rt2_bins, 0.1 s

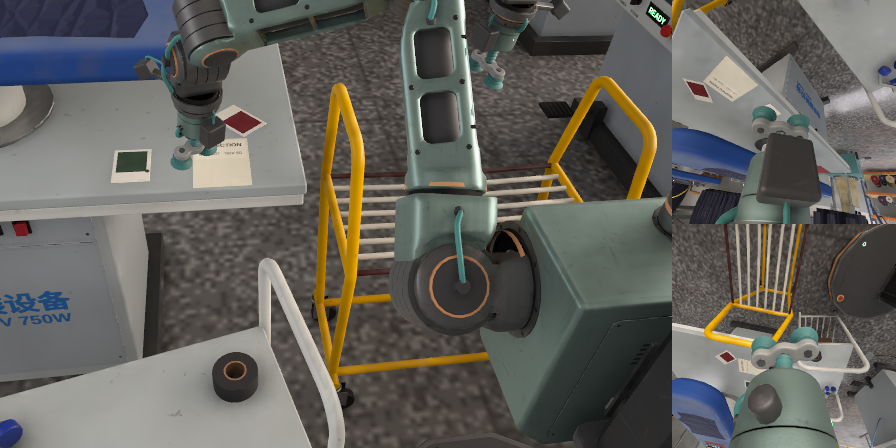R 505 49 1021, 12 9 -99, -91 -39 -14, 40. L 437 520 934, 18 10 -98, -63 77 -3, 40. Camera -371 479 1551, 71 -17 -69, -16 -98 7

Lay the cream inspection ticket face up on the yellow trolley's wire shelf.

0 130 119 131 130 123 127 0 143 127 116 129 122 132 0
